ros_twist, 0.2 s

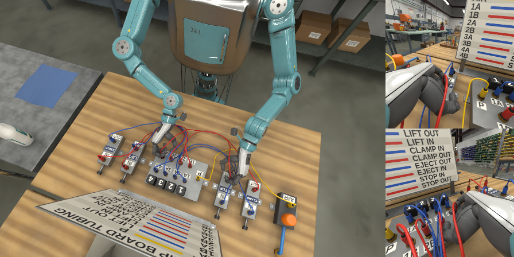R 617 10 67, 51 53 -68, 72 -69 0, 11, tips 18 28 106, 19 65 107, 6 43 73. L 619 243 73, 44 -59 -68, -80 -60 0, 11, tips 18 -28 106, 19 -65 107, 6 -43 73. Base. Camera 788 177 806, -39 -14 -91, -33 94 0

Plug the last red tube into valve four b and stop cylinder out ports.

right_twist: {linear: {x: 0.000, y: -0.002, z: -0.027}, angular: {x: -0.01, y: 0.04, z: -0.03}}
right_gripper: {position: 0.013}
right_thumb: {thumb_x: 0.000, thumb_y: 0.000, thumb_z: 0.000}
right_index: {index_x: 0.000, index_y: 0.000, index_z: 0.000}
right_middle: {middle_x: 0.000, middle_y: 0.000, middle_z: 0.000}
left_twist: {linear: {x: -0.004, y: -0.002, z: -0.031}, angular: {x: 0.01, y: 0.06, z: 0.00}}
left_gripper: {position: 0.013}
left_thumb: {thumb_x: 0.000, thumb_y: 0.000, thumb_z: 0.000}
left_index: {index_x: 0.000, index_y: 0.000, index_z: 0.000}
left_middle: {middle_x: 0.000, middle_y: 0.000, middle_z: 0.000}
cmd_vel: {linear: {x: 0.000, y: 0.000}, angular: {z: 0.00}}
